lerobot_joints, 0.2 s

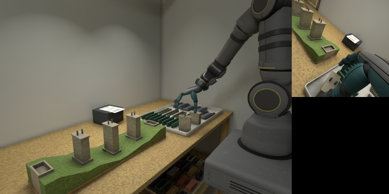R joints 7 1 -29 136 60 50 -95, 367 -63 949, -5 28 -96, 94 35 5, 66, tips 13 -1 105, 18 78 105, 3 78 105. Torso joints 539. Base. Camera 6 622 1181, 64 -74 -23, -76 -65 -1
{"j1.pos": 7.3, "j2.pos": 0.9, "j3.pos": -29.1, "j4.pos": 135.6, "j5.pos": 59.9, "j6.pos": 50.1, "j7.pos": -94.9, "grip.pos": 82, "thumb_x.pos": 12.9, "thumb_y.pos": -0.6, "thumb_z.pos": 104.7, "index_x.pos": 18.0, "index_y.pos": 78.2, "index_z.pos": 105.4, "middle_x.pos": 3.2, "middle_y.pos": 78.2, "middle_z.pos": 105.4, "t1.pos": 539.3, "forward.pos": 0.0, "left.pos": 0.0, "turn_left.pos": 0.0}

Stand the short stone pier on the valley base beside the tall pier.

{"j1.pos": 7.6, "j2.pos": 5.0, "j3.pos": -28.8, "j4.pos": 136.2, "j5.pos": 65.1, "j6.pos": 49.3, "j7.pos": -100.7, "grip.pos": 83, "thumb_x.pos": 13.0, "thumb_y.pos": -0.9, "thumb_z.pos": 104.6, "index_x.pos": 17.9, "index_y.pos": 78.9, "index_z.pos": 105.3, "middle_x.pos": 3.2, "middle_y.pos": 78.4, "middle_z.pos": 105.4, "t1.pos": 539.3, "forward.pos": -0.2, "left.pos": 0.1, "turn_left.pos": 0.0}
